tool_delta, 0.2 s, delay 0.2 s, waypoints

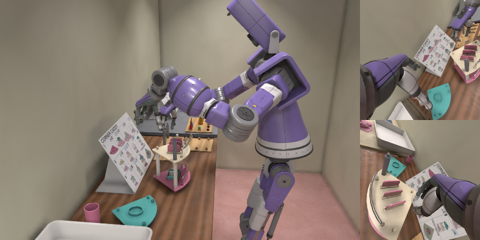R -67 531 1457, -1 100 2, -80 0 -60, 31, tips 15 23 124, 24 70 125, 6 70 125, -10 41 66. L -120 393 1119, 0 100 0, 73 0 -68, 96, tips 15 12 123, 24 -105 124, 6 -106 125, -10 -41 66. Base. Camera 1566, 0 32 95, 100 1 0

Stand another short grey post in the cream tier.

R407442532501501519499t500500500i500500500m500500500r500500500 L501500501500500500500t500499500i500499500m500500500r500500499 B499500500
